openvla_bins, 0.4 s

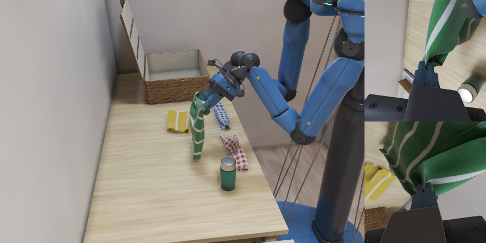R 88 -97 1442, -65 68 34, -42 6 -91, 3. L 98 -61 1301, -65 68 34, 75 52 40, 3. Base. Camera 926, -6 -85 -52

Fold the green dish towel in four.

126 129 129 127 129 127 0 126 129 128 128 129 127 15 128 128 128
